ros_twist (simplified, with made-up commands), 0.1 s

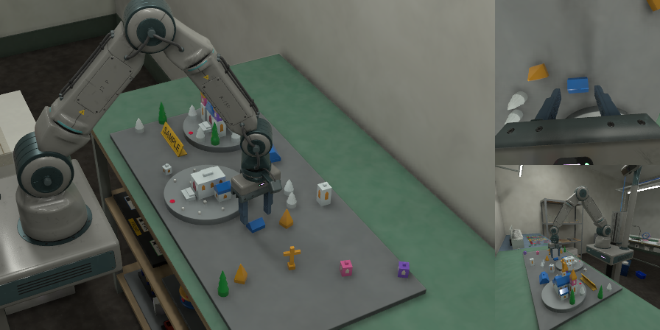R 514 -106 877, 0 0 -100, -99 -13 0, 56. Base. Camera -89 -1307 2052, 35 71 -61, 90 -44 0

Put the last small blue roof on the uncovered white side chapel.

twist: {linear: {x: 0.000, y: -0.001, z: -0.075}, angular: {x: 0.00, y: 0.00, z: 0.00}}
gripper: {position: 0.056}
cmd_vel: {linear: {x: 0.000, y: 0.000}, angular: {z: 0.00}}
